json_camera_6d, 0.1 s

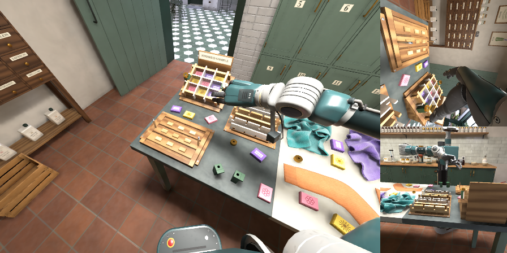R 148 -101 510, 6 -22 97, -99 -10 4, 96, tips 15 -12 123, 24 105 124, 6 106 125, -10 40 67, -21 39 60. Base. Camera 555, 0 -63 -78
{"arm": {"position": [0.148, -0.101, 0.510], "rotation": [-0.094, 0.970, 0.222, -0.994, -0.105, 0.039], "gripper": 0.096, "thumb": [0.015, -0.012, 0.123], "index": [0.024, 0.105, 0.124], "middle": [0.006, 0.106, 0.125], "ring": [-0.010, 0.040, 0.067], "little": [-0.021, 0.039, 0.060]}, "base": [0.000, 0.000, 0.000]}

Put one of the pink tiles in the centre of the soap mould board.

{"arm": {"position": [0.165, -0.042, 0.516], "rotation": [-0.231, 0.970, -0.069, -0.969, -0.223, 0.107], "gripper": 0.096, "thumb": [0.015, -0.012, 0.123], "index": [0.023, 0.106, 0.124], "middle": [0.006, 0.106, 0.125], "ring": [-0.010, 0.040, 0.067], "little": [-0.021, 0.039, 0.060]}, "base": [0.000, 0.000, 0.000]}
